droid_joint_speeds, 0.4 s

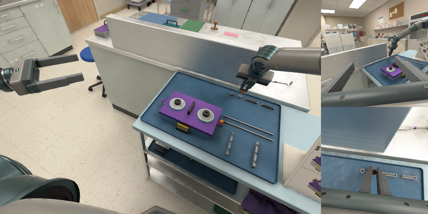R joints 99 23 -122 77 -102 54 72, 820 -196 77, 43 -8 -90, -18 -98 0, 13. L joints -24 48 53 124 122 -58 139, 448 437 306, 72 -69 -7, -69 -72 4, 128. Torso joints 758. Base. Camera 128 27 600, 62 21 -76, 32 -95 0

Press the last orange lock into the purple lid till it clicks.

[0.15, -0.21, 0.00, 0.30, -0.02, 0.17, 0.45, 1.00, 0.00, 0.00, 0.00, 0.00, 0.00, 0.00, 0.00, 0.00, -0.001, 0.000, 0.000, 0.000]
